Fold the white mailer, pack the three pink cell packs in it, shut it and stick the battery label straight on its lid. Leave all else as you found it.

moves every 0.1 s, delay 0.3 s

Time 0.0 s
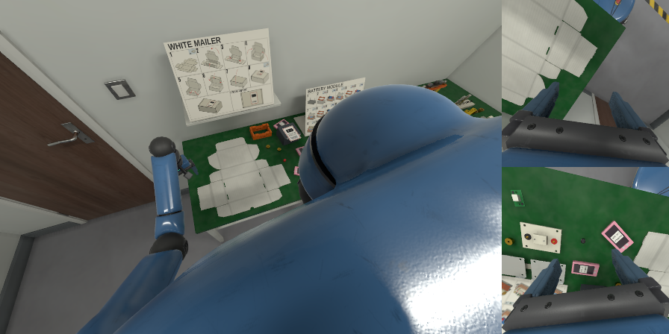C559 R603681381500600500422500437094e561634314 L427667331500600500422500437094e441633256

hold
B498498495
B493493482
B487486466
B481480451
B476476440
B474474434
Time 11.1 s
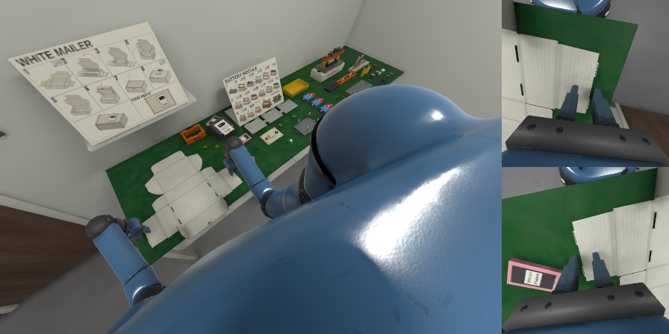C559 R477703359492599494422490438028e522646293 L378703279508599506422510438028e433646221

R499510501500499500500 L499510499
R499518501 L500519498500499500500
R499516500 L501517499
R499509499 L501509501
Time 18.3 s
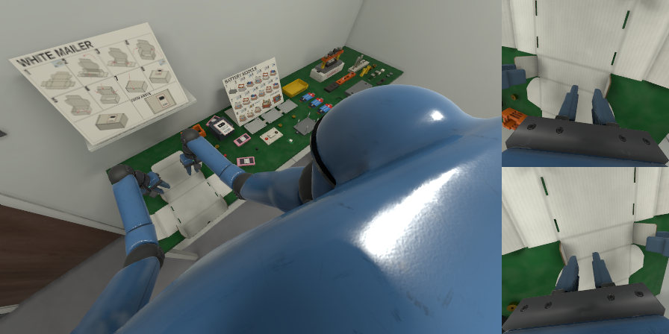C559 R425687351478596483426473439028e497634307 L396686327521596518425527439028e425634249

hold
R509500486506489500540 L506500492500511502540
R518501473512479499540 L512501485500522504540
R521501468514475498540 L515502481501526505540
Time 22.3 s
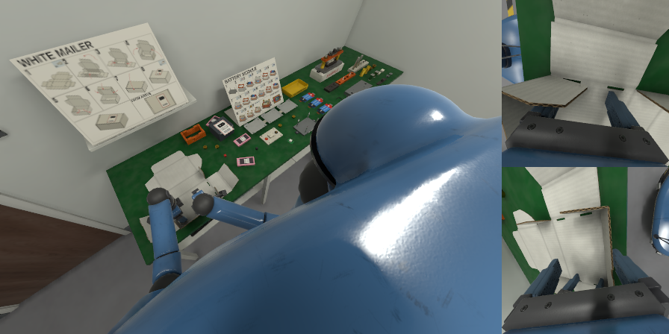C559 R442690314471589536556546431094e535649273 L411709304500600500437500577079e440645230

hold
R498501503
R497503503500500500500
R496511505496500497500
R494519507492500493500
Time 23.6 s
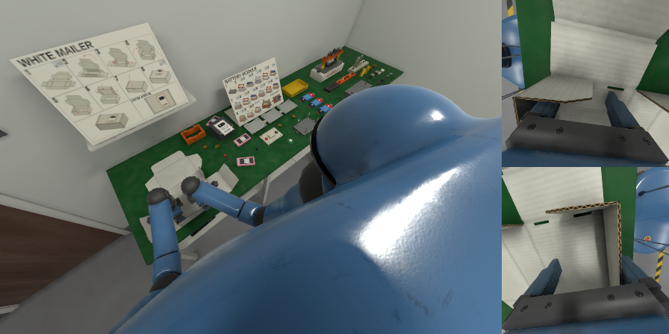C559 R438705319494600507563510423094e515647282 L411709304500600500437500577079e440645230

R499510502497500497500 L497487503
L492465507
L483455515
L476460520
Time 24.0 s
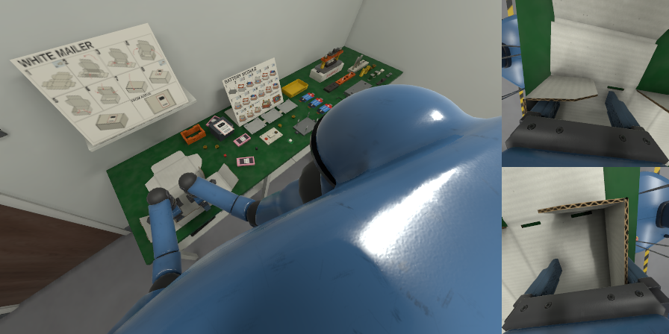C559 R437709320501600499563499423094e508645286 L411708304500600500437500578080e440645231

L467475526
L460488532
L459496533
L463498530500499500500
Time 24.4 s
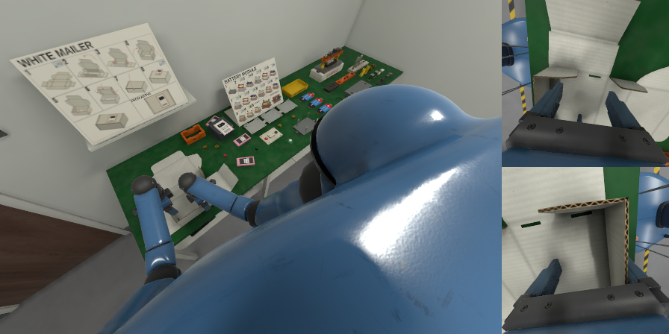C559 R437709320501600499563499423094e508645286 L401690312500600501437500578080e434641240

L477500518
L491501507
hold
hold
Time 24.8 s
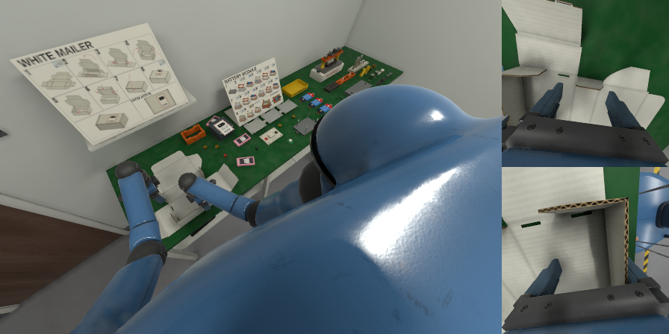C559 R437709319501600499563499423093e508645286 L388688322500600500436500577080e426633251

hold
hold
L498503503
L498504505
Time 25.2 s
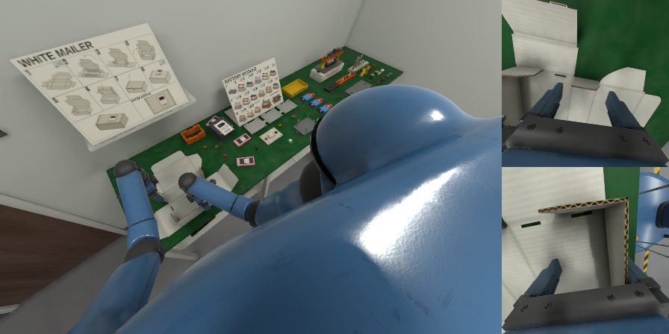C559 R437709320501600499563499423094e508645286 L387688323500600500436500577080e424632253

L498504505
L498503503
hold
hold
L498516502500501499500
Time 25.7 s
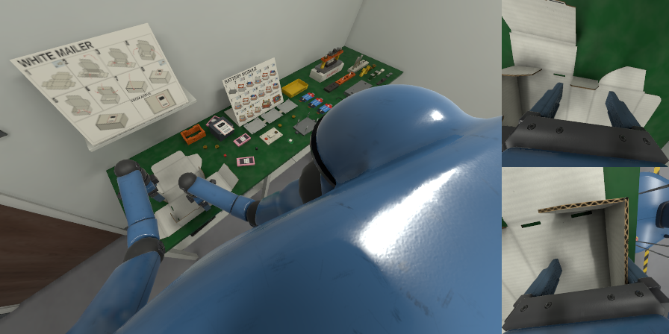C559 R437709319501600499563499423094e508645286 L387688323500600500436500577080e424631254

L497531502
L497535501499501500500
L499531501
L503519497
L506506493
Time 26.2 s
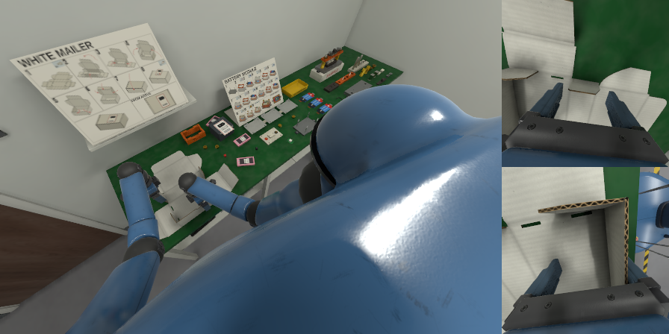C559 R437709320501600499563499423094e508645286 L387695323501600501437500578080e424631254

L506496492
L506492493
L509489490
L512487486
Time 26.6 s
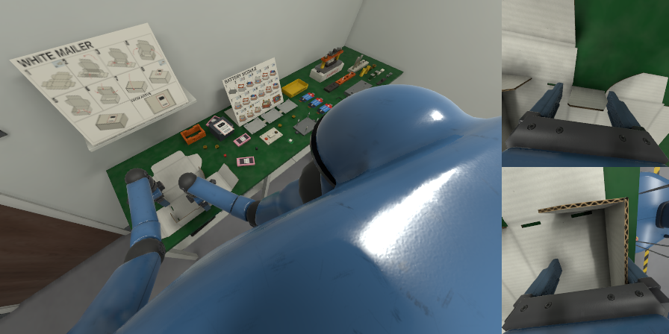C559 R437709319501600499563499423093e508645286 L388702321500600500437500578081e425633252

L515489481
L517492478
L519495476496500496500
L520499475494500495500
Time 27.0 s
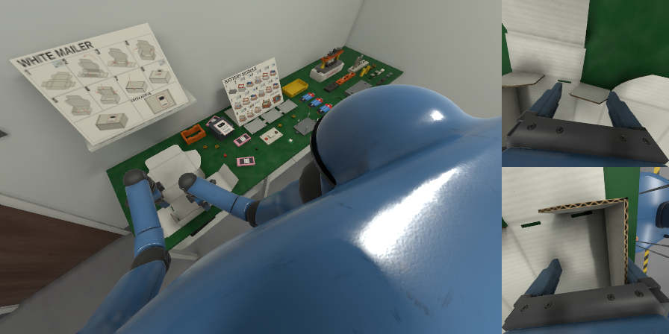C559 R437709319501600499563499423093e508645286 L391696318499600502437497578083e429637246

L519504475493500495500
L518508477494500495500
L515510481495500496500
L511509486497500498500
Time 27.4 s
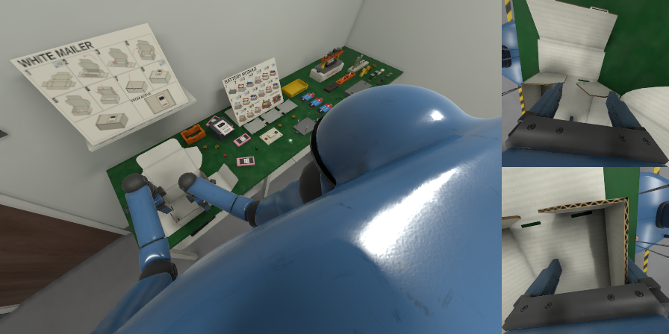C559 R437709320501600499563499423093e508645286 L398690309500600500437500578082e433642239

L505508493500500500500
R499509502 L500507499502500501500
R500504501 L499506501500500501500
R501497500 L499505501499500500500
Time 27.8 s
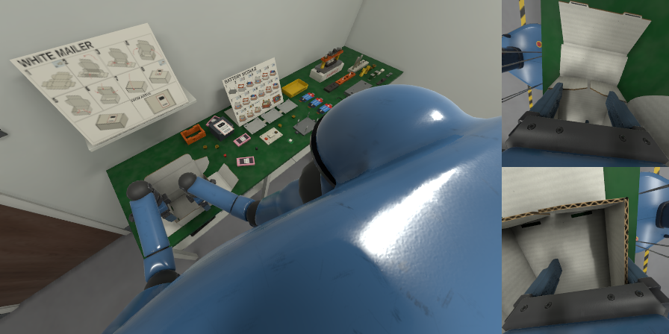C559 R437709320501600499563499423093e508645286 L405692301503600497437505578081e437644232

R503483498
R506468497
R509460501
R509460505
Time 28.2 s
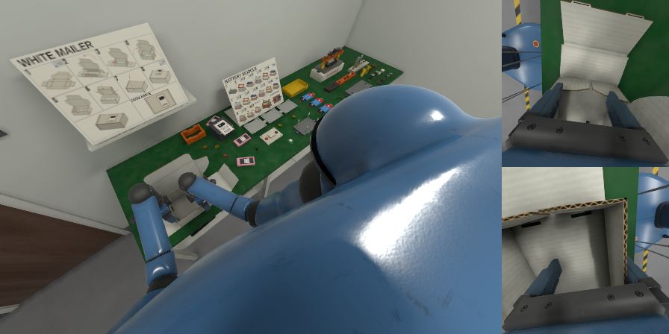C559 R438708319502600498563497423094e508645286 L406692300501600499437502578081e439645229

R506476505
R502493503
hold
R499500500500500500500
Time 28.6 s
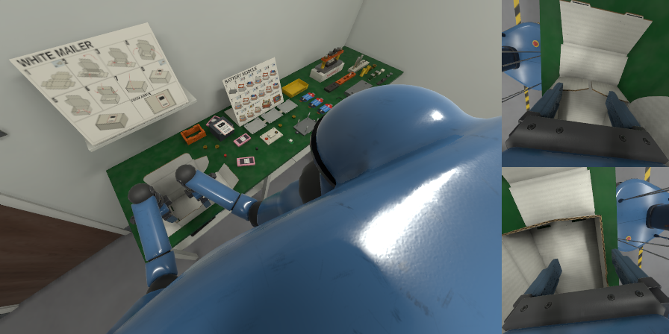C559 R441692319502600497563496423094e510645285 L406693300501600499437501578081e439645229

hold
R501501502500502500460 L500505500499500499485
R512501514499513500460 L500506503
R523500526498524500460 L501506505
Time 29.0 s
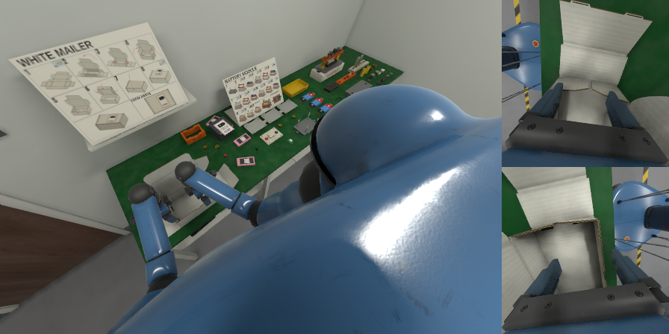C559 R442690319503600497563496423094e510645285 L406693300501600499437501578081e439645229

R529499531497529500500
R529499532497531500464
R529499532497531500500 L501505502
R529499531497530500500
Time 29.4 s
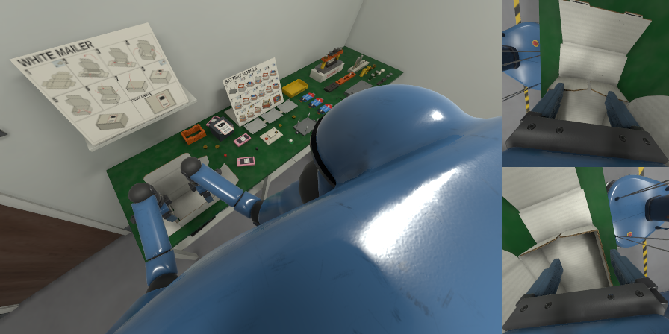C559 R447690325501600495547495412082e513646287 L406693301501600499437502578072e439645230

R529499532497530500500
R528500532497530500500
R527502533498530500500
R525503534498530500500
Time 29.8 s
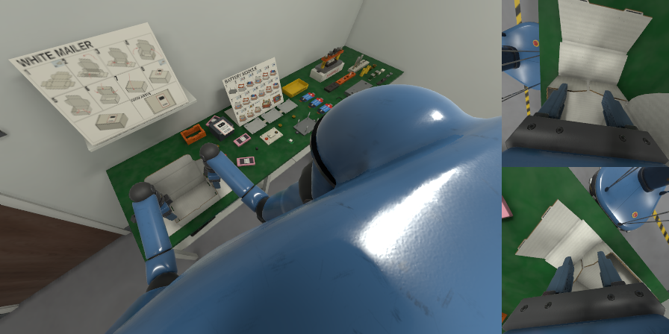C559 R462689340497599490497490401046e518646290 L406693301501600499437502578065e439645230

R524505535497530499500
R522508535497529499500
R519516531498526500500
R514525525499522500500
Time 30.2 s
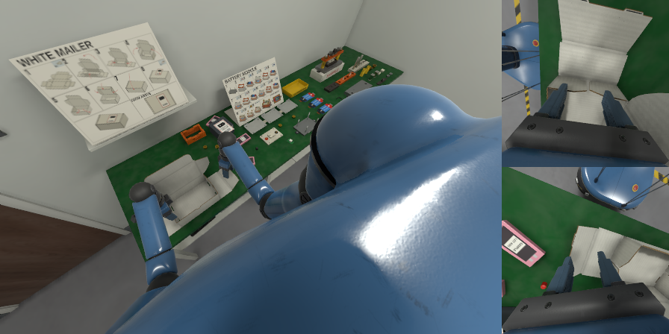C559 R473689353491599488458486410046e520646294 L406693301501600499437502578065e439645230

R507535514499513500500
R501539505
R499526501
R499509500
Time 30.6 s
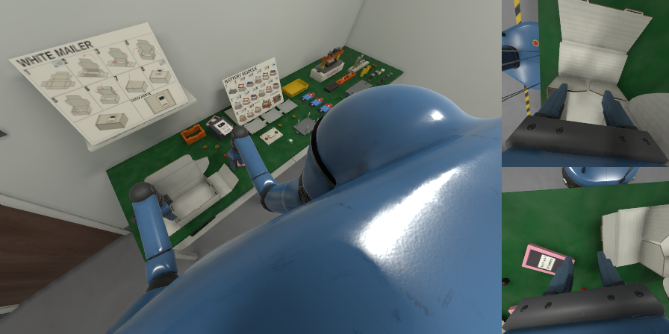C559 R481696366487598489426483435046e522644300 L406693301501600499437502578065e439645230

hold
hold
R493513495 L500505501
R486516489498499501500
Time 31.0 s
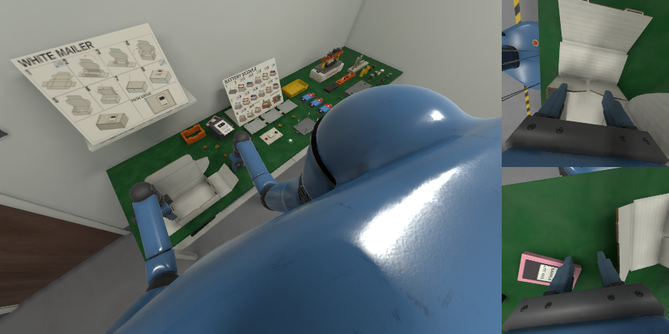C559 R482705368487599490424483437045e522644302 L406693302501600499437502578066e438645232

R479517483
R476517479
R478516479
R480513478
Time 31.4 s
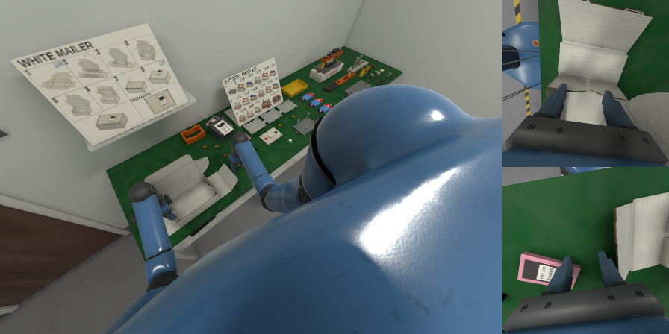C559 R479705367488599492424485437045e521644301 L406693302501600499437502578066e438645231

R483504480497499500500
R485494483498499498500
R483484485501499497500
R482480484503499496500
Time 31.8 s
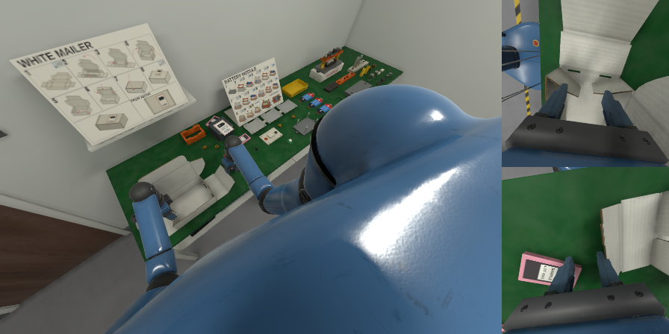C559 R471705361486599491424484437043e519645298 L406693301501600499437502578065e438645231

R481479484503499496500
R481481484502499496500
R479485483503499496500
R477489481504500495500
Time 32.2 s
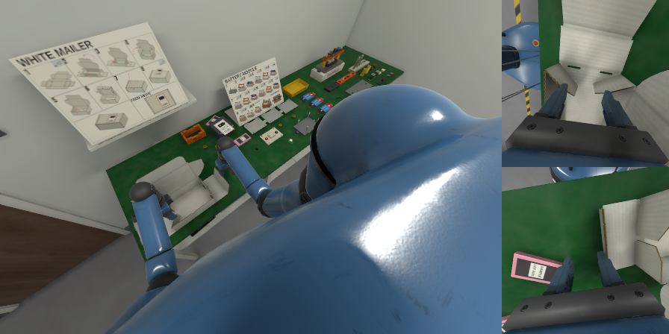C559 R465699354490599492423487437046e518645294 L407692301501600499437502578065e439645230

R476494481503500495500
R477499482502499496500
R480505485
R483509487500500500500
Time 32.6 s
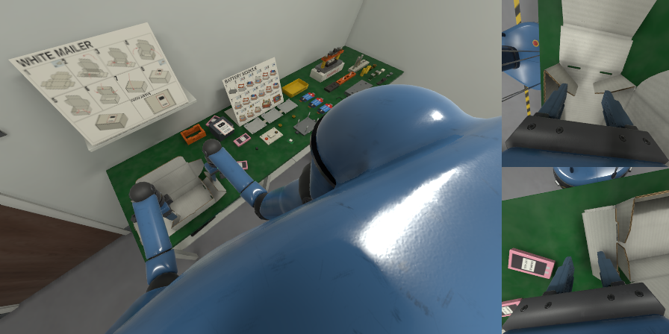C559 R457692346496600497423495436045e514645292 L406693301501600499437502578065e438645230

R484511487
R483515487
R487520492501500501500
R491525498504500503500
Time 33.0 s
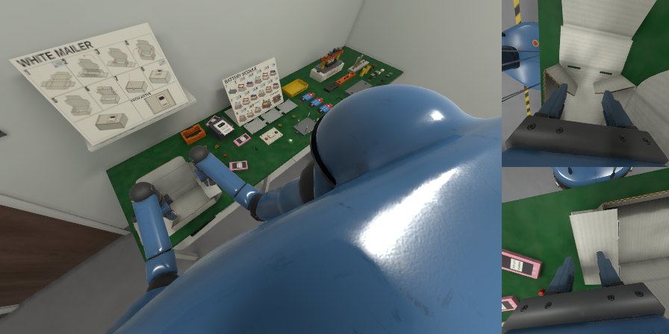C559 R449692340500600500423500436043e510644292 L406693301501600499437501578065e438645230

R493530504508500506500
R496502502499500498500 L495503502 B500500500
hold
R494505504500501497495 L494503504500500500500
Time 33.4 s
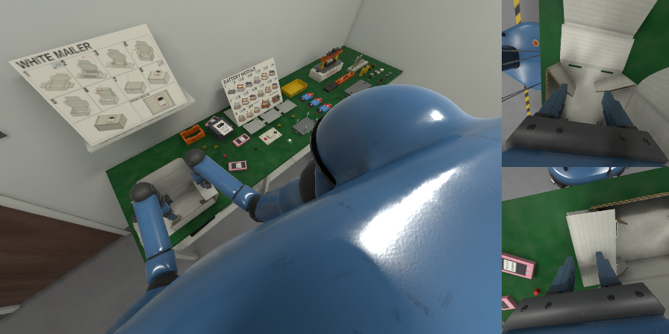C559 R444692338497600502423499436040e508644291 L405693302501600499437501578065e437645231

hold
hold
hold
L500503501
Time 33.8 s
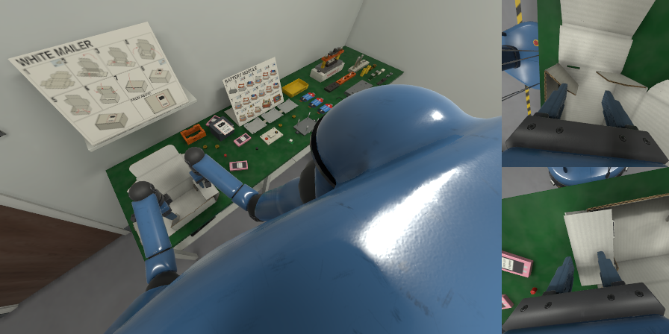C559 R445690337498600499424498435046e510644291 L407693301502600498437503578066e439645230

hold
hold
hold
hold
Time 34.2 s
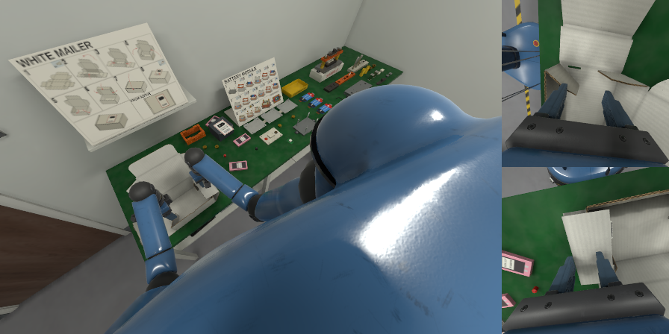C559 R444690338497600501423498436041e509644291 L406693301501600498437502578066e438645231

L491489500500499500515
R503508500 L481478500
L474483501500499500500
L474495501499499499500
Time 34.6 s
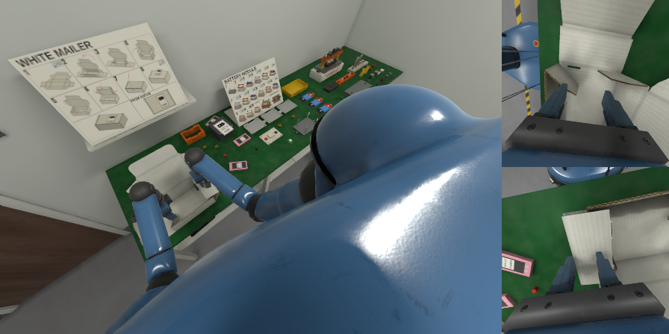C559 R444690338497600501423498436040e509644291 L406693301501600498437502578066e438645231

L483500500
hold
hold
L500500501
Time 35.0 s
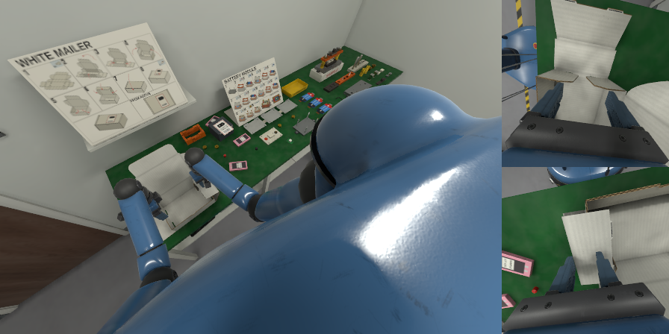C559 R444690338497600501423498436040e510644291 L397687301502600498436503577080e434643234

hold
hold
hold
hold
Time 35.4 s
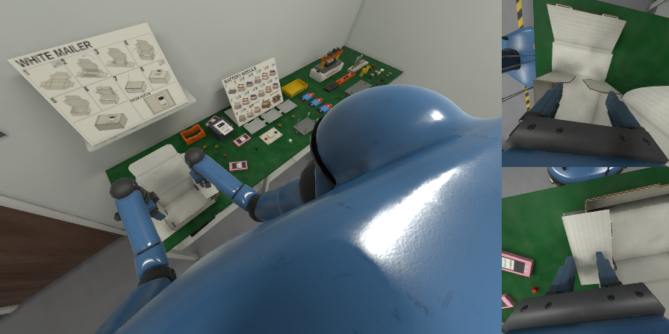C559 R444690338497600501423498436040e510644291 L395686301502600498436503577080e433642235

hold
L501499499
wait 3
L498510502
L498518502500499500500
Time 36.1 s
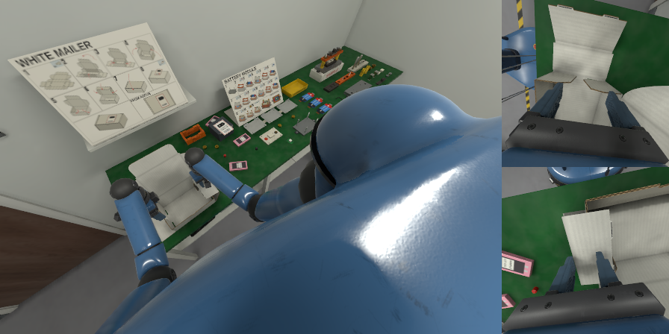C559 R444690338497600501423498436040e510644291 L395686301502600497436503577080e433643234

L505515494499499499500
L513508485498500498500
L516509482497500498500
L513508485
